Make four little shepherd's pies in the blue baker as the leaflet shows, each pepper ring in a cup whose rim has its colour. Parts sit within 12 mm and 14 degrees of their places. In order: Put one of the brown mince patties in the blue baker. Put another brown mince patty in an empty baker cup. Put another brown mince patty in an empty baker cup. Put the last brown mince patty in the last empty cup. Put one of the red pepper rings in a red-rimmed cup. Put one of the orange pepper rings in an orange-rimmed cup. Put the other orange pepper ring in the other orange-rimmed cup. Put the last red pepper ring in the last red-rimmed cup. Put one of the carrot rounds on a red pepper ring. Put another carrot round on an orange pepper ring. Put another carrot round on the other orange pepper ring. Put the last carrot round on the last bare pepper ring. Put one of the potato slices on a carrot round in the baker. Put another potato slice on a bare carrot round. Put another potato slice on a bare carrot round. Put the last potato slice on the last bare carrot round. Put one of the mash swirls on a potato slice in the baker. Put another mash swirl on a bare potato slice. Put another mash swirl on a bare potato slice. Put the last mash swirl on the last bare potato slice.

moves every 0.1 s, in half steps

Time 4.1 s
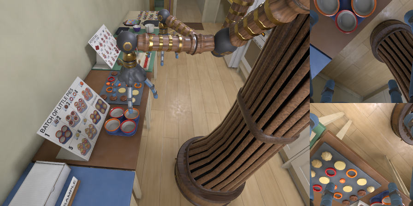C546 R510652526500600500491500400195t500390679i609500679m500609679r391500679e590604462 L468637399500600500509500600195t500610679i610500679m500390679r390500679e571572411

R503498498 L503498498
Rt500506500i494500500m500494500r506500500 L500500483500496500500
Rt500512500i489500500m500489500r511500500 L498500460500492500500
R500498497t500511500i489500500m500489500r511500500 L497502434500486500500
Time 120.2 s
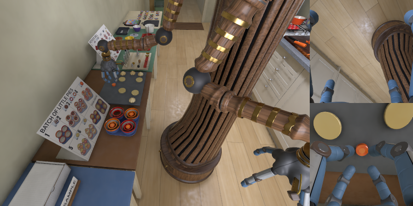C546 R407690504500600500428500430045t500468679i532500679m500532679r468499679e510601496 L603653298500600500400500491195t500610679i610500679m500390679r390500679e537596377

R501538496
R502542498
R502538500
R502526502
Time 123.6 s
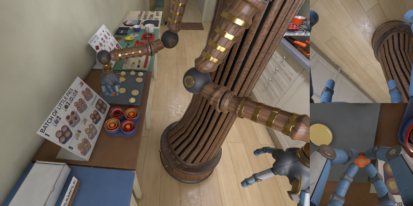C546 R420686456500600501428500430026t500478678i523500679m500523678r478500678e519603489 L604653298500600500400500491195t500610679i610500679m500390679r390500679e537596377

R528500399
R528500399
R529500405
R524498414
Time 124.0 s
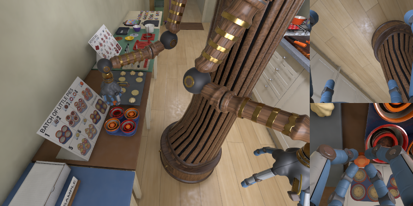C546 R426686434500600501428500430026t500478678i523500679m500523678r478500678e516602485 L604653298500600500400500491195t500610679i610500679m500390679r390500679e537596377

R520500431
R513500453
R508498478
R503498495
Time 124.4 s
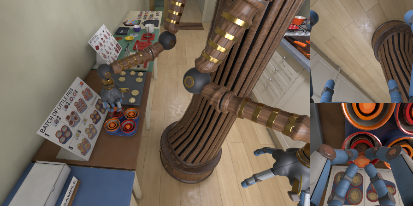C546 R429686422500600500428500430026t500478678i523500679m500523678r478500678e514601481 L604653298500600500400500491195t500610679i610500679m500390679r390500679e537596377

hold
Ri493500497
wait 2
R501498504
hold
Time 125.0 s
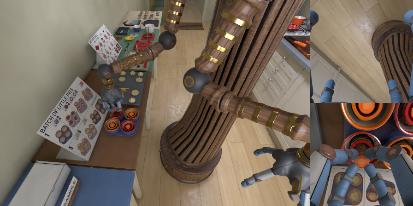C546 R429686422500600500428500430026t500478678i523500679m500523678r478500678e514601481 L604653298500600500400500491195t500610679i610500679m500390679r390500679e538596377

hold
hold
R500520502
R500540502
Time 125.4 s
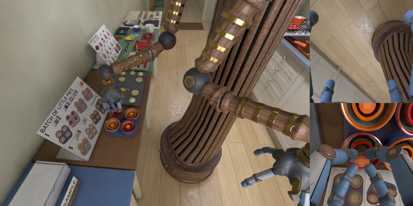C546 R429689422500600500428500430026t500478678i523500679m500523678r478500678e514601481 L604653298500600500400500491195t500610679i610500679m500390679r390500679e538596377

R500536502
R500522502
hold
hold
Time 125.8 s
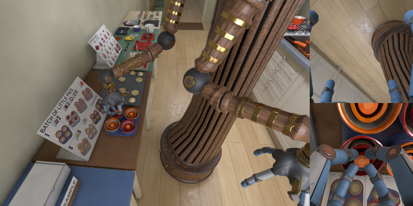C546 R428694422500600500428500430026t500478678i523500679m500523678r478500678e513601480 L603653298500600500400500491195t500610679i610500679m500390679r390500679e538596377

hold
hold
Rt500503499i494500497m500496498r505500498
R500496502t500501499i498500499m500499499r502500499
R500494502t500499500i501500500m500501500r499500500
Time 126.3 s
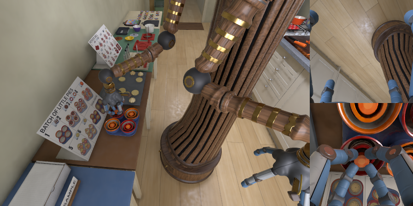C546 R428693422500600500428500430027t500478678i523500679m500524678r477500679e513601481 L604653298500600500400500491195t500610679i610500679m500390679r390500679e538596377

R502490502t500499500i501500500m500501500r499500500
R503486504t500498500i502500500m500502500r498500500
R503482506t500497500i502500500m500502500r498500500
R507472513t500494500i506500500m500506500r494500500
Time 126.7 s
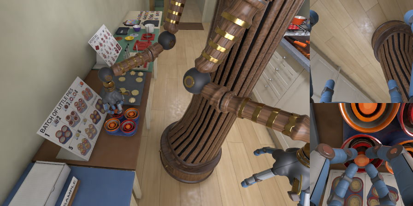C546 R429690423500600500428500430031t500475678i525500679m500526678r475500679e514601481 L604653298500600500400500491195t500610679i610500679m500390679r390500679e538596377

R511468524t500489500i511500500m500511500r488500500
R522478551t500485500i516500500m500516500r484500500
R535490577t500486500i515500500m500514500r484500500
R542498592
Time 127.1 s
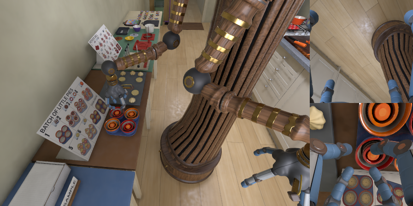C546 R433686433500600500428499430061t500460678i540500679m500540678r461500679e523603487 L603653298500600500400500491195t500610679i610500679m500390679r390500679e538596377

R542500596
R542500596r498500500
R542502596m500501500
R542506596
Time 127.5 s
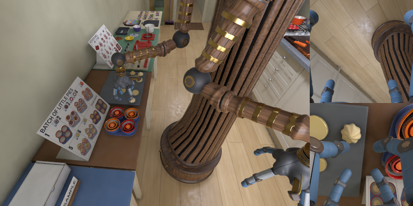C546 R442686453499600499429499430068t500456678i544500679m500544678r455500679e538605495 L604653298500600500400500491195t500610679i610500679m500390679r390500679e538596377

R542508594
R541512588
R536514581
R528514564e535496504
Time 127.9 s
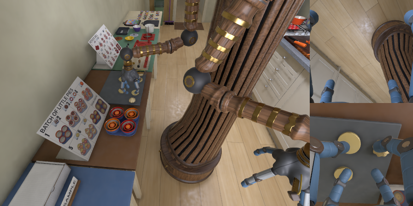C546 R451688473500600499429499430069t500456678i545500679m500544678r455500679e551604500 L604653298500600500400500491195t500610679i610500679m500390679r390500679e537596377

R521510545
R513506524
hold
hold
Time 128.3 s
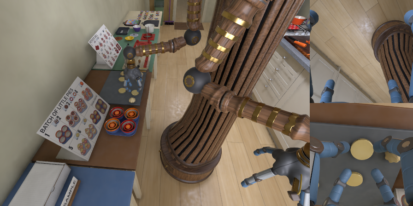C546 R454690479500600499429499430069t500456678i545500679m500544678r455500679e555604500 L604653298500600500400500491195t500610679i610500679m500390679r390500679e537596377

hold
R500520500
R500540498
R502544498
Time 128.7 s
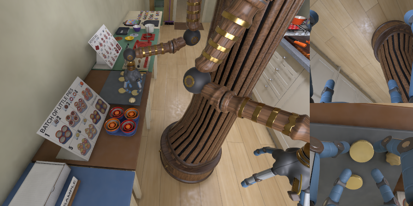C546 R454694478500600500428500430069t500456678i545500679m500544678r455500679e554604500 L604653298500600500400500491195t500610679i610500679m500390679r390500679e537596377

R502538500500500500500
R502528502
R500516502
hold
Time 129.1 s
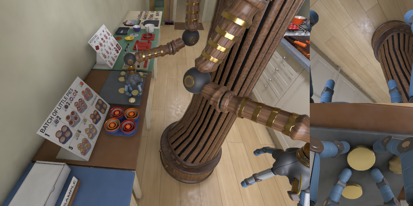C546 R454701478500600500428500430069t500456678i545500679m500544678r455500679e552604499 L603653298500600500400500491195t500610679i610500679m500390679r390500679e537596377

R502502502i500501500
Rt500499501
hold
Rt500502500i498501500m500498500r502500500
Rt500505500i496500500m500496500r504500500
hold
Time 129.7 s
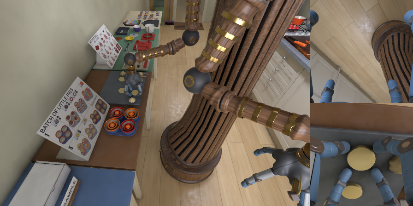C546 R454701478500600500428500430066t500458679i543500678m500543678r457500678e552604499 L604653298500600500400500491195t500610679i610500679m500390679r390500679e537596377

Rt500505500i496500500m500496500r504500500
Rt500504500i496500500m500496500r504500500
Rt500504500i496500500r504500500
Rt500504500i496500500m500496500r504500500
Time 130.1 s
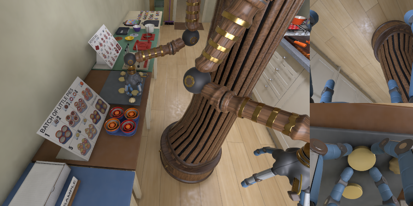C546 R454701478500600500428500430056t500463679i538500678m500538678r461500678e552604499 L604653298500600500400500491195t500610679i610500679m500390679r390500679e537596377

Rt500504500i496500500m500496500r504500500
Rt500502500i496500500r504500500
Rt500499500i501500500m500501500r504500500
Rt500503499i497500499m500497499r502500499
Rt500506498i493500497m500493497r506500497
Ri492500497
R500492502
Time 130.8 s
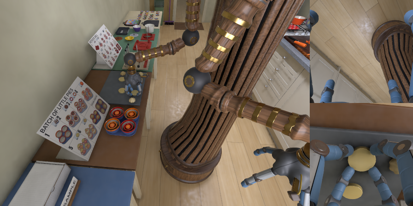C546 R454701478500600500428500430051t500466679i536500678m500536678r465500678e552604499 L604653298500600500400500491195t500610679i610500679m500390679r390500679e537596377

R500476500m501493498
R502454500
R503438495
R502438467
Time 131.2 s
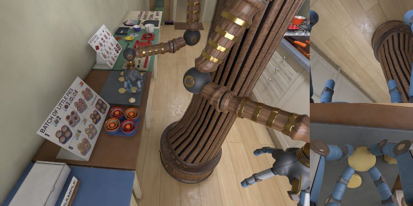C546 R454690477500600500428500430050t500466679i536500678m500536678r465500678e554604500 L604653298500600500400500491195t500610679i610500679m500390679r390500679e537596377

R500448433
R497472409
R497492397
R496500395
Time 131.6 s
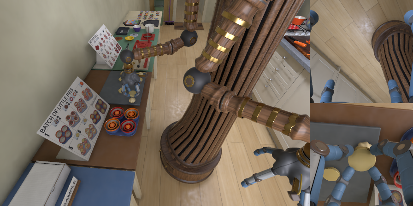C546 R453685456500600500428500430050t500466679i536500678m500536678r465500678e549605498 L604653298500600500400500491195t500610679i610500679m500390679r390500679e537596377

R496500395
R498500394
R498500394
R498500394
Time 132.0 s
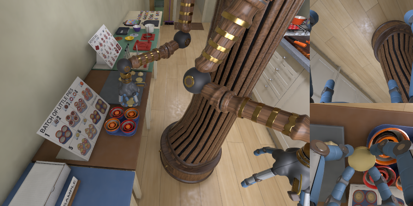C546 R452685432500600501428501430050t500466679i536500678m500536678r465500678e538605493 L604653298500600500400500491195t500610679i610500679m500390679r390500679e537596377

R496500395
R497500397
R497498397
R498498401
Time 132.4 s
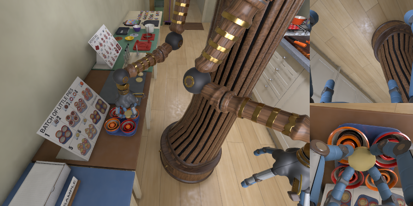C546 R451686408500600501428501430050t500466679i536500678m500536678r465500678e524603484 L604653298500600500400500491195t500610679i610500679m500390679r390500679e537596377

R497498411
R499498431
R499498451
R501498475
